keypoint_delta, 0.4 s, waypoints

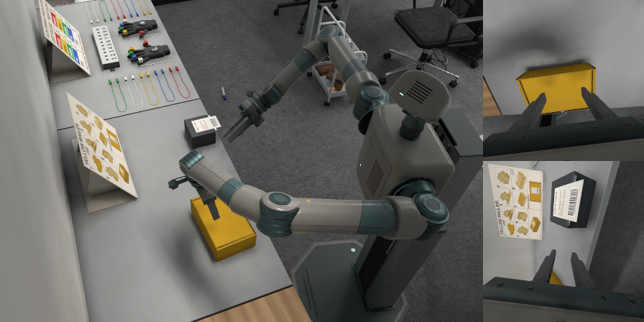R -6 1333 1313, -71 54 -46, 52 83 18, 39. L -60 1278 912, 18 98 9, -45 0 89, 90. Base. Camera 1427, 3 75 66, 100 -4 0

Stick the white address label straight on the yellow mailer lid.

R511504545497476492487482489 L500500499 B500500500
